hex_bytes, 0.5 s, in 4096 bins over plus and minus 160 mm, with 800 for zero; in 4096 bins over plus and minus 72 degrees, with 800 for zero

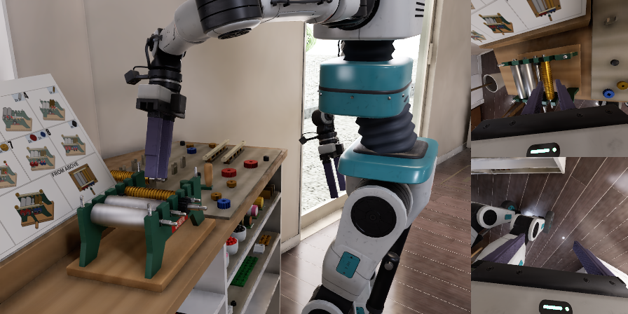R 344 560 1388, 20 94 -27, 43 16 89, 128. L -165 287 829, -10 94 -32, 28 34 90, 33. Base. Camera 1175, -1 30 95, 100 2 0

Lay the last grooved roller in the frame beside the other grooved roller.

800800800800800800000B15B5C50D7AC801803A3D800800800
